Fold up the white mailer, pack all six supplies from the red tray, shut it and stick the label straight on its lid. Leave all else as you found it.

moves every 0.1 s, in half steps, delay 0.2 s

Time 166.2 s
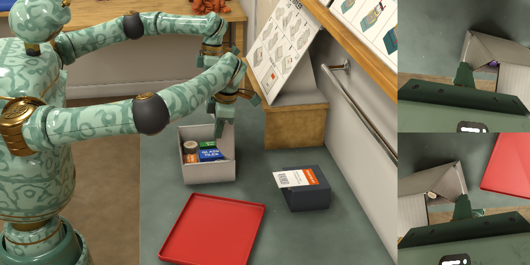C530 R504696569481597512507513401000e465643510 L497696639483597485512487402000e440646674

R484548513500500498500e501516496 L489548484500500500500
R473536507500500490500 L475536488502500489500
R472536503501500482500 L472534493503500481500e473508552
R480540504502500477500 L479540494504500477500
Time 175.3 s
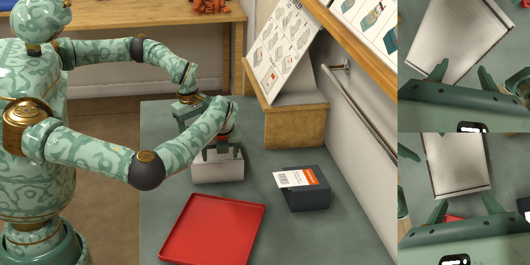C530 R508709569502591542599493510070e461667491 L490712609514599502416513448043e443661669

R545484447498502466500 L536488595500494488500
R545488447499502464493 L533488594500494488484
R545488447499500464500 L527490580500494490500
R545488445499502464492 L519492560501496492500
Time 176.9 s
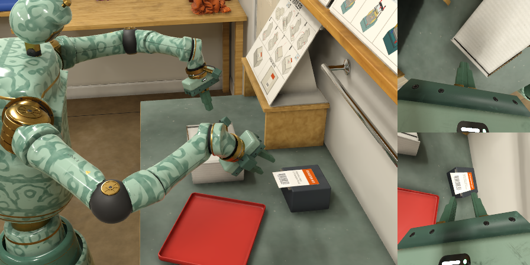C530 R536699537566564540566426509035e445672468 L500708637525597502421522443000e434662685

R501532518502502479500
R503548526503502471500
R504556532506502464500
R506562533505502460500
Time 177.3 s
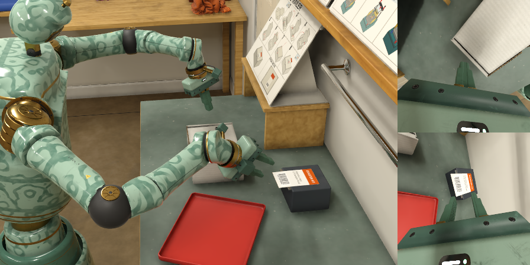C530 R536705540574554540556418507035e444678468 L500708637525597502421522443000e434662685

R510560531505502462500
R524550520503502471500
R539538511503502481497
R542522507
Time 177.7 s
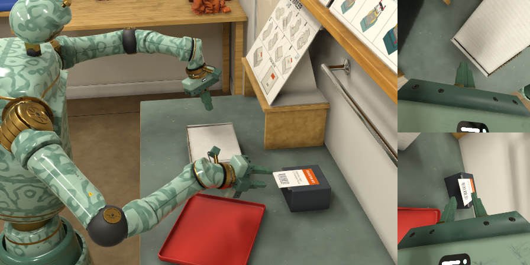C530 R540717547585532541533406504035e440696475 L500708637525597502421522443000e434662685

R533508504
R520498500500500498500
R506500499
hold
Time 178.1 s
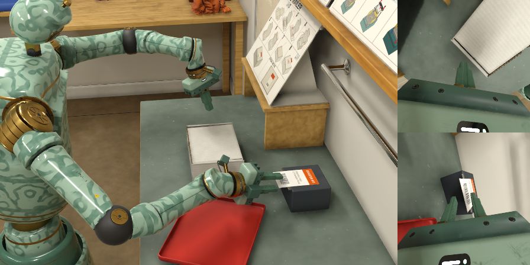C530 R547720548587528541529404503032e443698481 L500708637525597502421522443000e434662685

R500498500500502500468
R500498500
hold
hold
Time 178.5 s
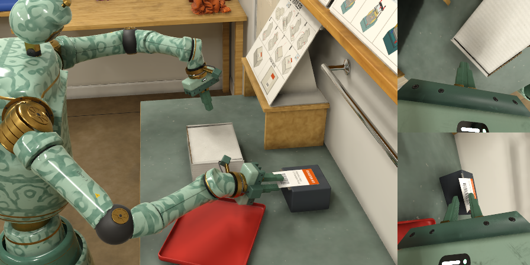C530 R547719548587527541528404503003e443698482 L500708637525597502421522443000e434662685

hold
hold
hold
R498502500501500504500
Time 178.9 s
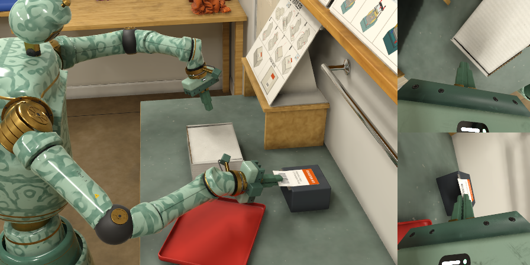C530 R547718548588525541526404503002e443699482 L500708637525597502421522443000e434662685

R498486500500500502500
R500466500502500498500
R500442500503500493500
R498432498503500493500
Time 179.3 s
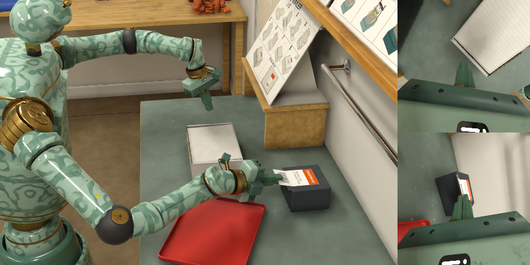C530 R548715548588524541525403503000e443698481 L501708637525597502421522443000e434662685

R496432503501500494500
R480442522
R455458543
R437476558
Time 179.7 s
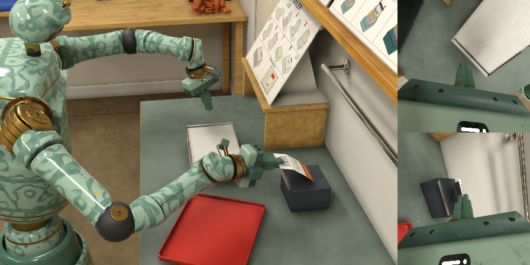C530 R546701550589520541521402502000e444694479 L500708637525597502421522443000e434662685

R429494568500502500500
R426504575e494540534
R427504576500502500500
R426504575
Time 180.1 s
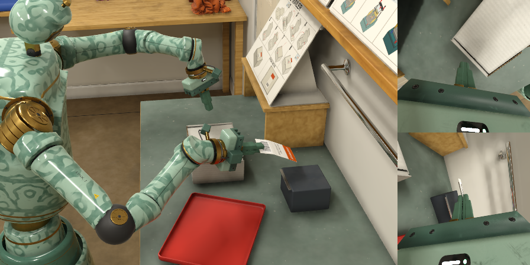C530 R531699564589520540521402502000e443700483 L500708637525597502421522443000e434662685

R426502575502502500500
R424504575
R424504575500502500500
R426504575
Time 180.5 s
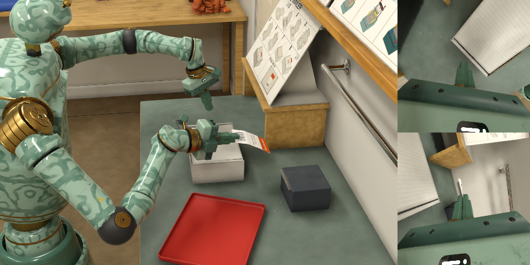C530 R515700580590520540521402501000e440710495 L500708637525597502421522443000e434662685

R426504575500502500500e481534575
R429512570
R436522561
R456540537
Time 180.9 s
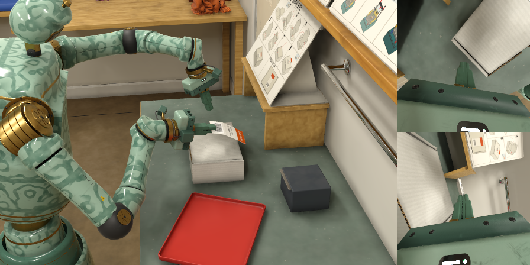C530 R499701596590520539521402501000e436718510 L500708637525597502421522443000e434662685

R476554513
R484554501500500500500
R487546498
R492526499
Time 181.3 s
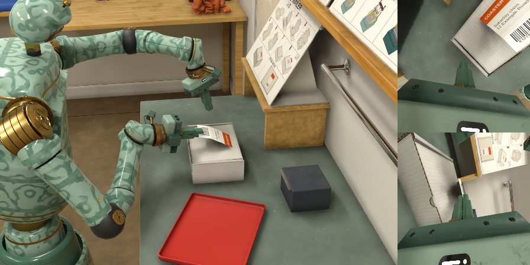C530 R492711601590520538521402501000e430723513 L500708637525597502421522443000e434662685

Re504498497
hold
hold
L507502474
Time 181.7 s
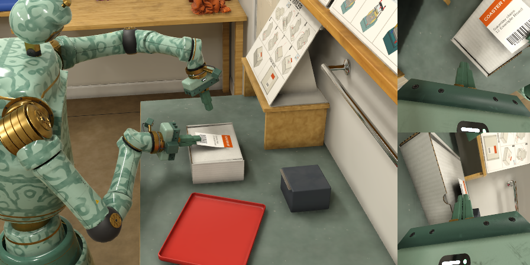C530 R491715601590519538521402501000e429723512 L500708637525597502421522443000e434662685

L516506444
L525510416
L531512403
L532512399500502500500
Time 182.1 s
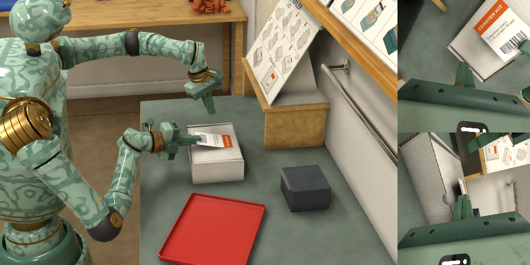C530 R491715601590520538521402501000e429723512 L504709627525597502421522443000e439662677

L531516403
L522532429500502498500
L513546459
L505544483
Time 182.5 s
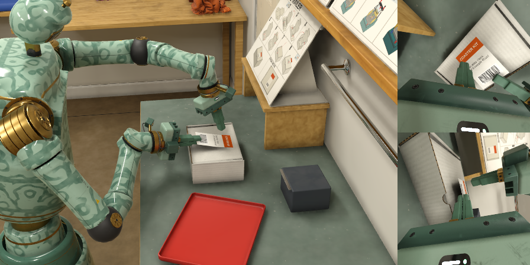C530 R492715601590520538521402501000e429723512 L510714607525597502420522444000e446664658

R500498500500500500511 L501534496
R500496500 L498520500
R498494500
R500496500 L498512500
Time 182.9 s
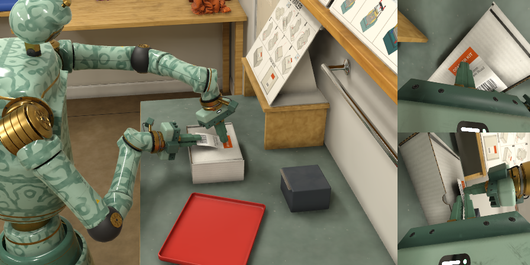C530 R491714601590520538521402501011e429723512 L511720605526596502420523444000e446668656

R498498498
R480496491
R460494483500500500507
R449492477
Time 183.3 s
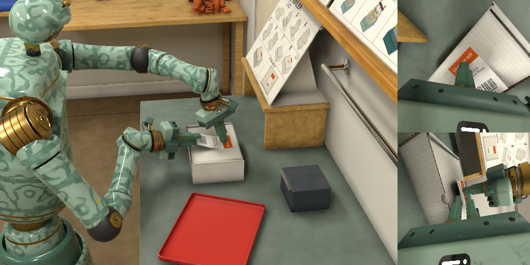C530 R490714600590520538521402501011e428723511 L511720605526596502420523444000e446668656

R445492476500502500516
R447492477 L498502500
R454494482e477508484 L492494499
R474496489e490502490 L465492496
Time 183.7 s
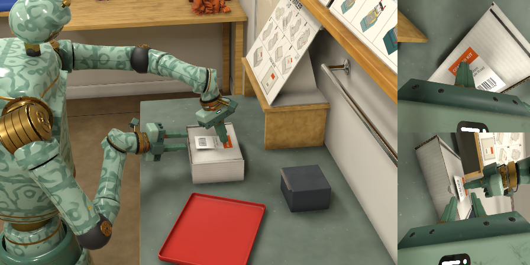C530 R478712595590520538521402501033e421727508 L511720605526597502420523444000e446668656

R489496496 L440494497
L451502499
L478512500
L494514499
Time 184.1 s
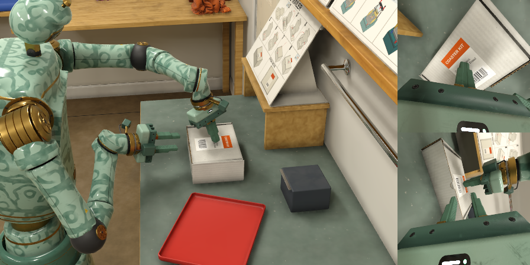C530 R474712594590520538521402501033e419727506 L502719605526596502420523444000e445667662

L498510498
R500500500 L496502499
L490492500
L465490498
L442492496
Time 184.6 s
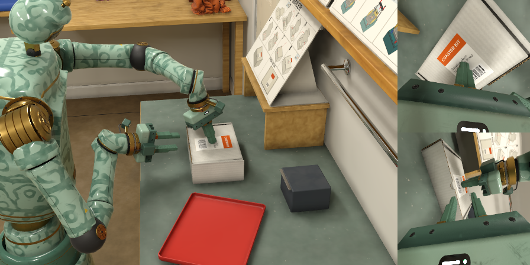C530 R474712594590520538521402501033e419727506 L501720604526597502420523444000e445667662

L453502496
L477512498
L492516499
L498512500
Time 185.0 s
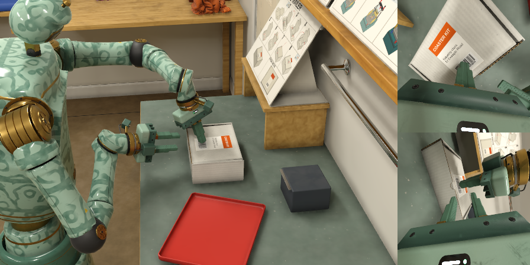C530 R474712594590520538521402501033e419727506 L492719604526596502420523444000e443667666

L498510500
hold
hold
hold
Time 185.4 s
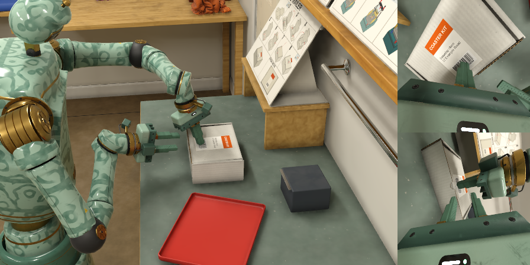C530 R474712594590520538521402501033e419727506 L492720604526596502420523444000e443667666

L499488506
R502496500500500500504 L501464516500500502510
R509480494 L500444535500500500509
R518460489498500502508 L497438551500500500525
R531442480499500504500 L495450570
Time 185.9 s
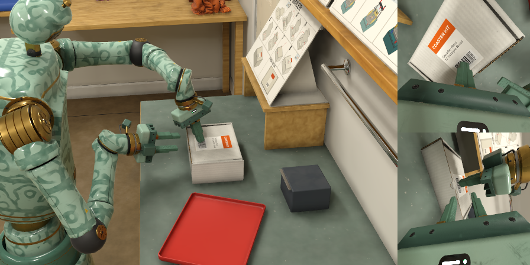C530 R475711594590520538521402501037e420727507 L492716606525597502420522444008e443663670

R536432477501500504504 L493464583500500500527
R533438480 L492470587
R526450485500500502500 L490470589500500500516
R515470491 L490472589
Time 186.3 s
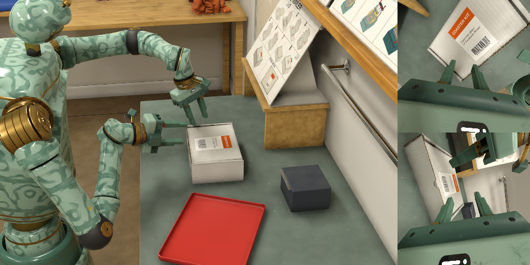C530 R482699590590522538523403501049e426724509 L491706622526597502420522444040e436658683

L491474585502500500510
L493476570
R498500498 L494480554
L496490531
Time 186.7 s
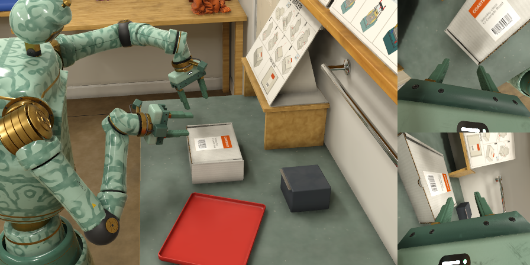C530 R484693588590523538524403502049e428724510 L489700641526596502420523444066e426656694

hold
hold
hold
hold
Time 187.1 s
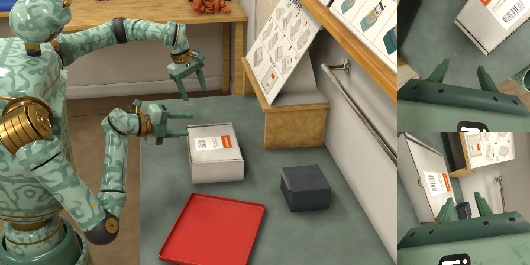C530 R484694588590523538524403502049e427724510 L489698646526597502420523444066e424656696

hold
hold
hold
hold
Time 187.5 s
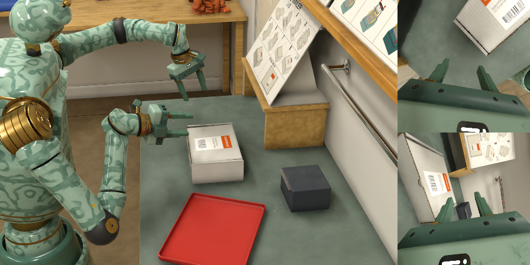C530 R484694588590523538524403501049e427724510 L489698646526597502420523444066e424656696

hold
hold
hold
hold
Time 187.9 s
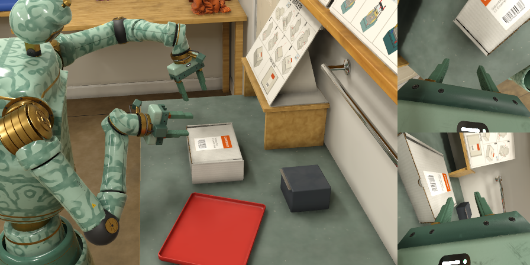C530 R484694588590523538524403501049e427724510 L489698646526597502420523444066e424656696

done
